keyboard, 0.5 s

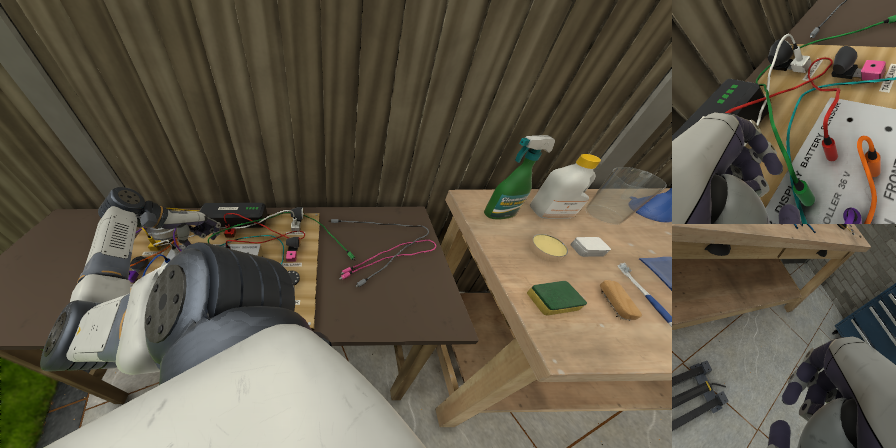R 538 355 -304, 0 100 0, 85 0 52, 6, tips 18 32 106, 18 62 108, 7 44 74, -10 40 66, -22 39 59. L -377 566 509, 25 95 -16, -64 4 -77, 16, tips 17 -25 106, 17 -69 108, 7 -43 74, -10 -41 66, -21 -39 59. Base. Head 58 43. Camera 1448, 0 69 73, 100 0 0

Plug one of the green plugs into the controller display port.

L> a4 r25 w4 i2 j5
